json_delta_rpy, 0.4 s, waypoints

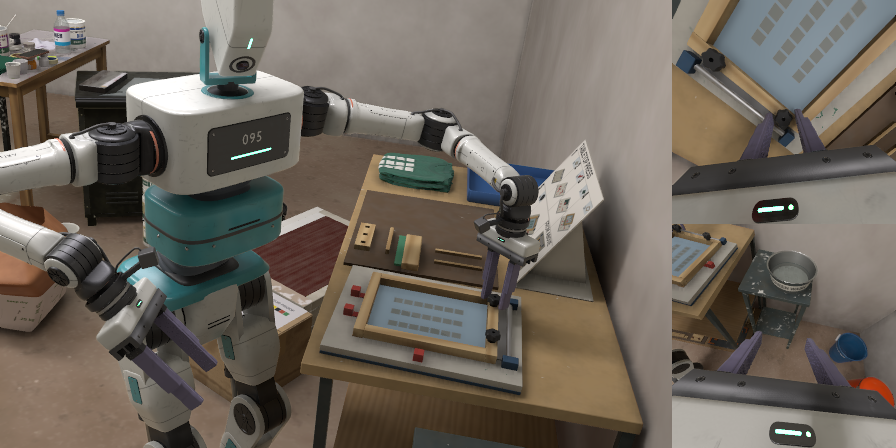R 451 -338 992, 54 45 -71, 64 -77 0, 80. L 514 404 886, 0 0 -100, -99 13 0, 40. Base. Camera 1178 -876 1719, -60 67 -45, 71 70 9

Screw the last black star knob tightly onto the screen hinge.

{"right": {"position": {"x": 0.0, "y": 0.1, "z": 0.1}}, "left": {"position": {"x": 0.0, "y": -0.2, "z": 0.1}, "rotation": {"roll": -0.1, "pitch": -0.2, "yaw": 49.7}}}
